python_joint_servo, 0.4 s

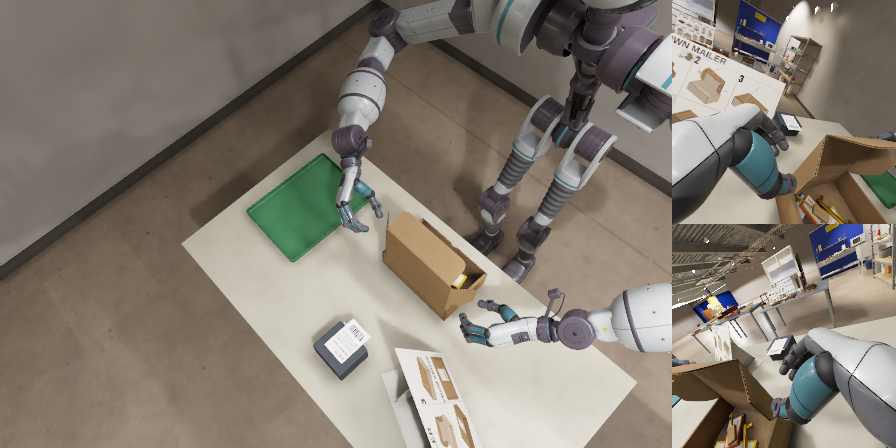R joints 32 58 -34 108 89 -30 32, 637 -193 970, -3 83 -56, 100 4 0, 42, tips 21 26 153, 30 89 155, 6 89 155. L joints 100 67 -120 107 17 8 124, 638 207 977, -6 -82 -57, -100 7 -1, 43, tips 21 -26 153, 30 -90 154, 6 -89 154. Torso joints 540. Base. Camera 1093 352 2291, -25 -41 -88, -74 67 -10
right.servo_j([0.552, 1.012, -0.588, 1.885, 1.556, -0.521, 0.558])
right.gripper.move(0.042)
right.move_thumb(0.021, 0.026, 0.153)
right.move_index(0.030, 0.089, 0.155)
right.move_middle(0.006, 0.089, 0.155)
left.servo_j([1.745, 1.174, -2.096, 1.867, 0.289, 0.139, 2.169])
left.gripper.move(0.043)
left.move_thumb(0.021, -0.026, 0.153)
left.move_index(0.030, -0.090, 0.154)
left.move_middle(0.006, -0.089, 0.154)
torso.move(0.540)
base.move(0.000, 0.000, 0.000)

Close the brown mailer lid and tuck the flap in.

right.servo_j([0.557, 1.003, -0.594, 1.891, 1.533, -0.520, 0.575])
right.gripper.move(0.043)
right.move_thumb(0.021, 0.027, 0.153)
right.move_index(0.030, 0.089, 0.154)
left.servo_j([1.734, 1.169, -2.082, 1.875, 0.293, 0.126, 2.164])
left.move_thumb(0.021, -0.027, 0.153)
left.move_middle(0.006, -0.090, 0.154)
